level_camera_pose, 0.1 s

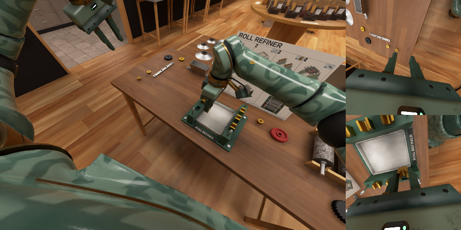R 148 369 305, 0 100 -2, -64 -1 -77, 26. L -195 174 426, 14 93 33, -60 34 -72, 34. Base. Camera 1318, 0 82 58, 100 0 0
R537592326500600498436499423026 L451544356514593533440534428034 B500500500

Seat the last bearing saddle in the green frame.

R530594332500600499437499423000
